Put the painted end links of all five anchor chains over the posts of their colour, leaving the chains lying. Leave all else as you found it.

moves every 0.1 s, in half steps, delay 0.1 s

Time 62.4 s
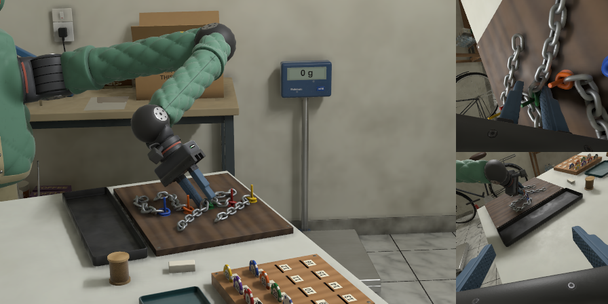C517 R351611641592539496493507400110e206671648 L482651647558576470433565534025e482582783

L488472504
L483458504
L475446509e492478492
L467436517e492472499
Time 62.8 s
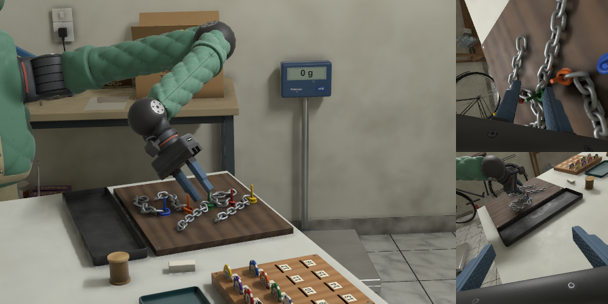C517 R351611641592539496493507400110e206671648 L480646647558576470433565534032e482580784

L458434528e495474507
L449436539
L440442551
L435452557
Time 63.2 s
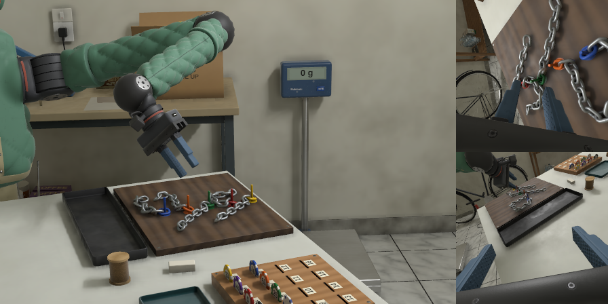C517 R351611641592539496493507400110e206671648 L471633653558575470433566534032e481573788

L441458553e496482514
L451466545e495484507
L464474530e497490501
L476484520e497494497
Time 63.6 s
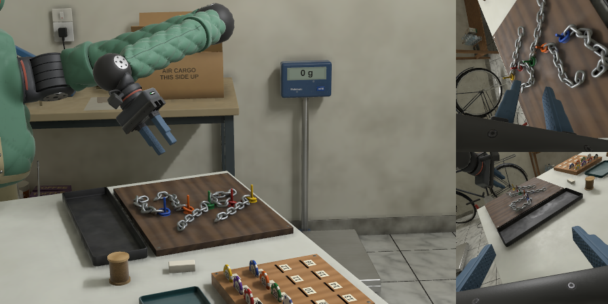C517 R351611641592539496493507400110e206671648 L458624664558575470433566534032e481569794

L489490511
hold
hold
hold
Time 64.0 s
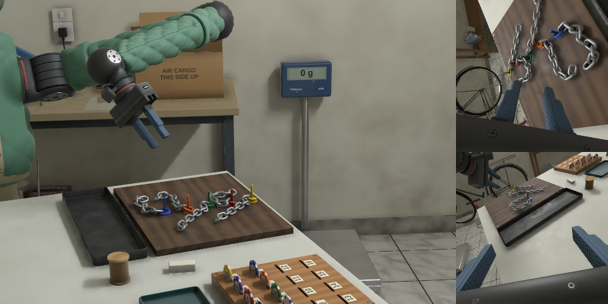C517 R351611641592539496493507400110e206671648 L455622666558576470433565534032e481568795

hold
hold
hold
hold
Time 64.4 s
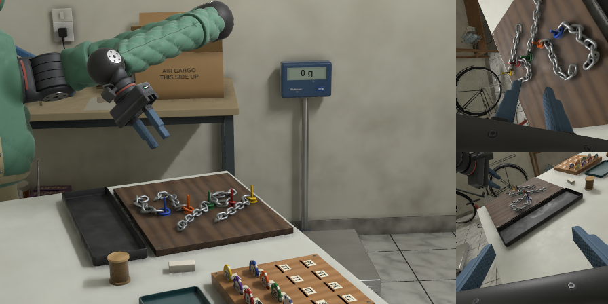C517 R351611641592539496493507400110e206671648 L455622666558576470433565534032e481568795

hold
hold
hold
hold
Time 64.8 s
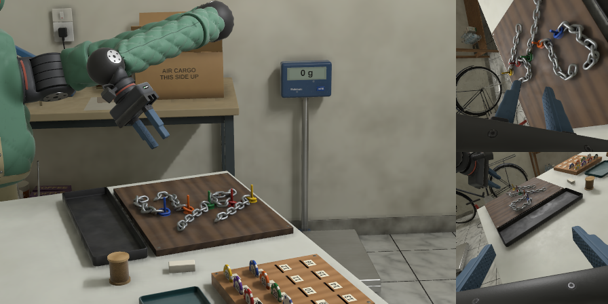C517 R351611641592539496493507400110e206671648 L455622666558576470433565534032e481568795

done
